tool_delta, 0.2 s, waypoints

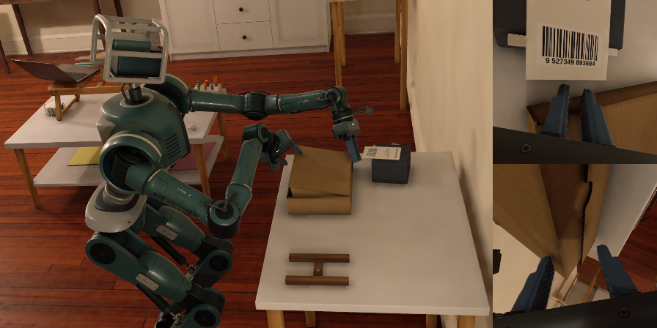R 29 979 1717, 48 70 52, -81 58 -2, 50. L 234 1009 1715, 20 84 -49, -44 -37 -82, 15. Base. Camera 1068, -6 50 86, 99 12 0

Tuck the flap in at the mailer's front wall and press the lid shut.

R509524521499500498501 L499499501500499498499 B500500500
